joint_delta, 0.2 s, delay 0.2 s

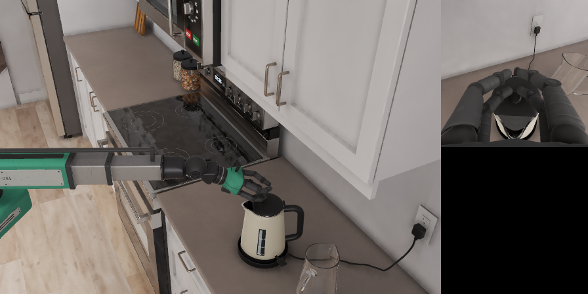R joints 70 95 134 7 -25 82, 376 -873 273, 35 -84 -42, -92 -39 0, 7, tips 19 -12 147, 18 12 147, -18 11 147, -18 -12 147. Torso joints 962. Camera -782 -1105 1230, 79 26 -56, 32 -95 0

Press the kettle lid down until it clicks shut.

R500503503491471508499t500499501i500500500m500500500r500501499
